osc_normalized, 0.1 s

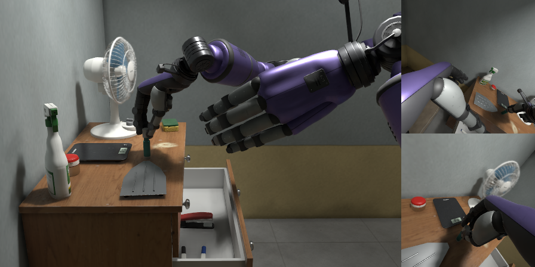R 1027 -269 426, 20 5 -98, 63 -77 9, 11, tips 27 64 217, 43 101 220, 11 102 219, -17 76 97, -39 74 88. L 750 179 630, 43 -75 -50, -80 -57 17, 168, tips 26 18 216, 37 -182 218, 7 -183 219, -22 -184 213, -49 -181 180. Camera 869 1064 858, -2 -95 -32, -100 2 1

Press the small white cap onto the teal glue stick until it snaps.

[-0.003, -0.011, 0.005, 0.000, 0.000, 0.000, 1.00, 0.000, 0.000, 0.000, 0.000, 0.000, 0.000, 0.000, 0.000, 0.000, 0.000, 0.000, 0.000, 0.000, 0.000, 0.000, 0.000, 0.000, 0.000, 0.000, 0.000, 0.000, -1.00, 0.000, 0.000, 0.000, 0.000, 0.000, 0.000, 0.000, 0.000, 0.000, 0.000, 0.000, 0.000, 0.000, 0.000, 0.000]
